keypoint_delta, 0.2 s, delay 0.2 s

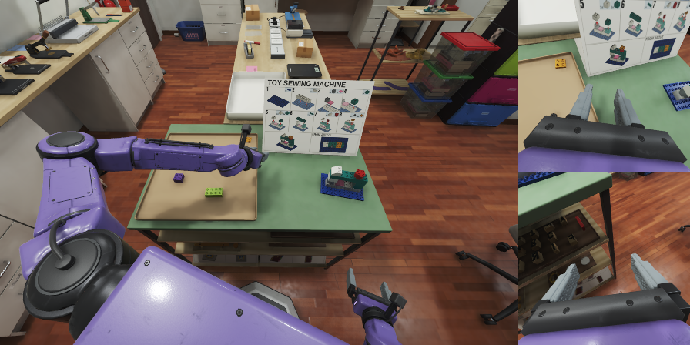R 351 714 88, 32 57 75, 92 0 -39, 94. L 4 538 482, 41 62 67, 86 -1 -51, 40. Base. Head 23 54. Camera 1433, 0 81 59, 100 0 0

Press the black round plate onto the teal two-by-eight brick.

L430537508458502536445501506 B500500500
